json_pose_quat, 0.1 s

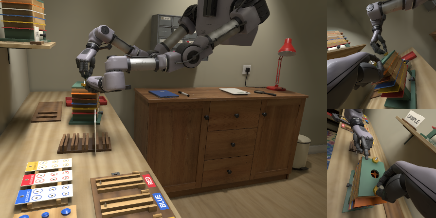R 637 -245 204, 0 0 -100, 75 66 0, 4, tips 14 37 124, 21 55 125, 5 56 125, -12 42 56, -28 39 52. L 645 -61 144, 12 -59 -80, -16 79 -60, 0, tips 32 -78 94, 26 -110 121, 5 -40 64, -11 -38 59, -27 -36 54. Base. Camera 918 1069 396, -47 -85 -26, -88 47 5
{"right": {"position": [0.637, -0.245, 0.204], "rotation": [0.002, -0.411, -0.912, 0.001], "gripper": 0.004, "thumb": [0.014, 0.037, 0.124], "index": [0.021, 0.055, 0.125], "middle": [0.005, 0.056, 0.125], "ring": [-0.012, 0.042, 0.056], "little": [-0.028, 0.039, 0.052]}, "left": {"position": [0.645, -0.061, 0.144], "rotation": [0.032, -0.093, 0.944, -0.314], "gripper": 0.000, "thumb": [0.032, -0.078, 0.094], "index": [0.026, -0.110, 0.121], "middle": [0.005, -0.040, 0.064], "ring": [-0.011, -0.038, 0.059], "little": [-0.027, -0.036, 0.054]}, "base": [0.000, 0.000, 0.000]}

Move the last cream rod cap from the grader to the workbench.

{"right": {"position": [0.637, -0.244, 0.205], "gripper": 0.000, "thumb": [0.021, 0.074, 0.102], "index": [0.019, 0.035, 0.115], "middle": [0.005, 0.038, 0.114], "ring": [-0.012, 0.044, 0.056], "little": [-0.027, 0.039, 0.052]}, "left": {"position": [0.644, -0.061, 0.139], "rotation": [0.031, -0.092, 0.947, -0.307], "index": [0.025, -0.102, 0.123], "middle": [0.005, -0.040, 0.065]}}
